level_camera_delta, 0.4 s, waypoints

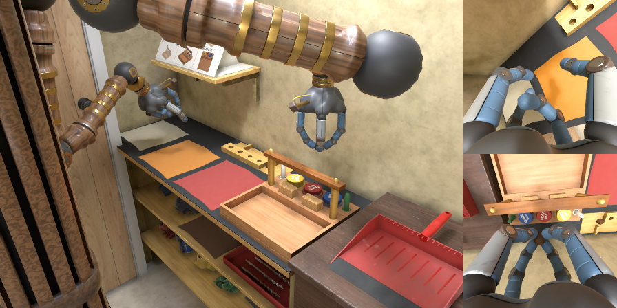R 237 504 1029, 0 100 1, 18 -1 98, 19, tips 0 -20 178, 19 0 178, -1 19 178, -20 -1 178. L -267 559 1465, 44 76 47, 74 -1 -68, 77, tips 0 67 179, 32 0 179, 0 -30 179, 26 0 114. Base. Camera 1531, -2 46 89, 100 5 0

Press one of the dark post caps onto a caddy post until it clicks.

R519503420499497501485t500520487i471496480m502471480r531503479 L500500500500500500501t500500500i500500500m500499500r500500500 B500500500
